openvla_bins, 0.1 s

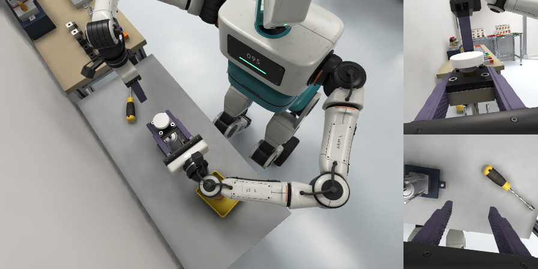R -213 -144 892, 9 37 93, -60 -72 34, 67. L -129 -41 844, -60 -72 35, 80 -59 15, 60. Base. Camera 961, -9 -37 -92

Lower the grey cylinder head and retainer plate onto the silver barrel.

128 128 128 128 128 128 133 129 130 134 128 128 128 99 128 128 128
